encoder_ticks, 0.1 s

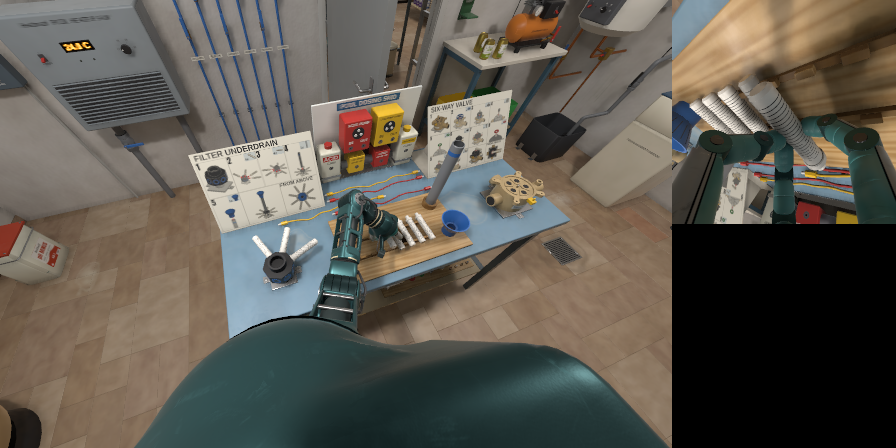R joints 34 30 68 -54 -98 -58, 430 -403 925, 12 -48 -87, 90 41 -10, 12, tips 0 -7 145, 23 14 153, -8 4 147. Torso joints 755. Base. Head -26 55. Camera 95 -32 1639, 52 -25 -82, -44 -90 0
2438,2394,2827,1437,933,1388,12,0,-7,145,23,14,153,-8,4,147,755,0,0,2048,1754,2674

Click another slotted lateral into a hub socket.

2435,2394,2837,1442,924,1392,18,0,7,135,-21,-12,119,17,-10,125,755,0,0,2048,1754,2674
